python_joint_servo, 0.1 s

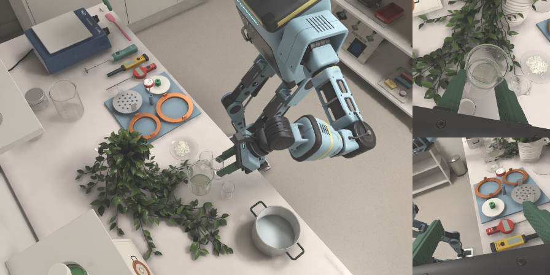R joints 92 41 -29 79 -58 99 -47, 535 -223 1157, -12 89 -44, 99 9 -8, 110. L joints 30 73 18 112 -98 72 -10, 506 469 1052, 67 -23 -71, -42 -90 -11, 40. Torso joints 420. Camera 815 905 2022, -27 -47 -84, -89 45 4
right.servo_j([1.603, 0.713, -0.506, 1.378, -1.020, 1.720, -0.824])
right.gripper.move(0.110)
left.servo_j([0.519, 1.267, 0.312, 1.956, -1.716, 1.258, -0.175])
left.gripper.move(0.040)
torso.move(0.420)

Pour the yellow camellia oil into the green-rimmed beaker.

right.servo_j([1.600, 0.713, -0.506, 1.378, -1.021, 1.719, -0.825])
left.servo_j([0.726, 1.340, 0.053, 1.884, -1.747, 1.213, -0.169])
left.gripper.move(0.001)
